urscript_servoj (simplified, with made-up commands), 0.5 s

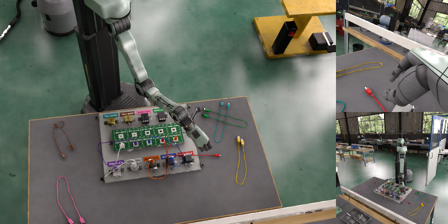R joints 10 35 85 11 -68 15, 841 -59 944, 31 28 -91, 92 -32 22, 12, tips 20 34 149, 21 78 150, 8 53 90, -14 48 79. Torso joints 573. Base. Camera 1108 -893 2754, -27 40 -87, 74 67 8
servoj([0.1753, 0.6192, 1.4838, 0.1860, -1.1829, 0.2650])
rq_move(229)
set_thumb([0.020, 0.034, 0.149])
set_index([0.021, 0.078, 0.150])
set_middle([0.008, 0.053, 0.090])
set_ring([-0.014, 0.048, 0.079])
set_torso([0.573])
set_base([0.000, 0.000, 0.0000])

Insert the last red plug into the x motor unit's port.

servoj([0.1476, 0.6169, 1.1939, 0.1421, -0.9235, 0.7110])
rq_move(228)
set_ring([-0.014, 0.048, 0.080])
set_base([0.000, 0.000, -0.0001])
